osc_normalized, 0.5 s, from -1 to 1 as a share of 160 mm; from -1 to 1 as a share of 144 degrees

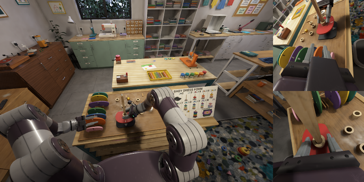R 455 25 99, 20 74 -65, 97 -26 0, 55. L 409 243 153, 42 -78 -45, -80 -9 -59, 30. Base. Camera 24 -10 779, 71 -11 -69, -14 -99 0

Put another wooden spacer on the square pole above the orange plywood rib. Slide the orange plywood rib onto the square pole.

[-0.012, -0.219, 0.155, -0.005, 0.001, -0.002, -0.17, 0.140, 0.383, 0.027, 0.037, 0.180, -0.018, 0.37, 0.000, 0.000, 0.000]
